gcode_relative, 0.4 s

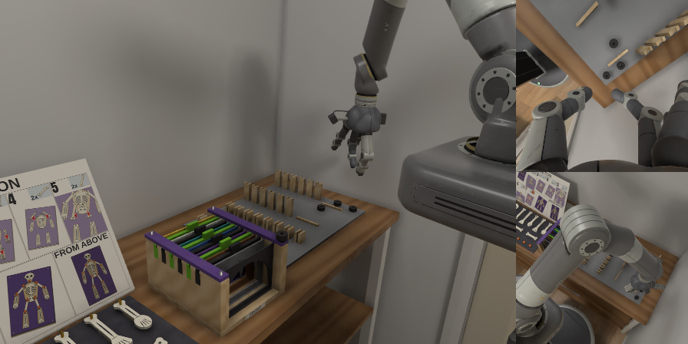R 507 -238 172, 2 -2 -100, 84 -54 3, 33, tips 0 -29 176, 30 124 157, 0 27 178, -30 124 157. Base. Camera -159 740 559, 70 -62 -35, -65 -76 4

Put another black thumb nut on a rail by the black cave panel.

G91 G1 X5.8 Y-19.7 Z-54.8 A0.0 B-0.2 C7.3 S33.2
